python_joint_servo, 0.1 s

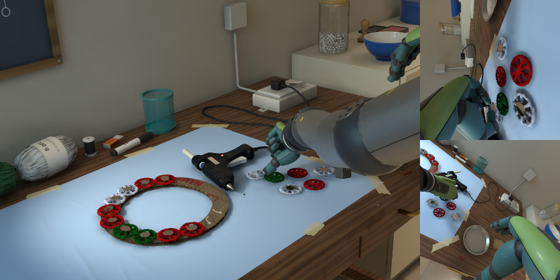R joints 48 37 -48 105 35 -81 42, 589 -170 209, 0 0 -100, 99 11 0, 96, tips 15 -12 123, 21 106 124, 4 106 125, -13 107 122, -28 104 102. L joints 53 4 -66 37 16 -22 -14, 772 61 25, 59 36 -72, -53 85 -1, 4, tips 17 -32 107, 18 -59 108, 7 -43 71, -10 -41 63, -21 -40 57. Camera -120 739 580, 79 -47 -40, -54 -84 -6
right.servo_j([0.830, 0.654, -0.835, 1.832, 0.618, -1.418, 0.726])
right.gripper.move(0.096)
right.move_thumb(0.015, -0.012, 0.123)
right.move_index(0.021, 0.106, 0.124)
right.move_middle(0.004, 0.106, 0.125)
right.move_ring(-0.013, 0.107, 0.122)
right.move_little(-0.028, 0.104, 0.102)
left.servo_j([0.932, 0.071, -1.160, 0.643, 0.274, -0.380, -0.247])
left.gripper.move(0.004)
left.move_thumb(0.017, -0.032, 0.107)
left.move_index(0.018, -0.059, 0.108)
left.move_middle(0.007, -0.043, 0.071)
left.move_ring(-0.010, -0.041, 0.063)
left.move_little(-0.021, -0.040, 0.057)

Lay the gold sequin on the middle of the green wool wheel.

left.servo_j([0.930, 0.056, -1.158, 0.616, 0.265, -0.364, -0.243])
left.gripper.move(0.001)
left.move_thumb(0.017, -0.034, 0.106)
left.move_index(0.018, -0.056, 0.107)
left.move_little(-0.021, -0.040, 0.056)
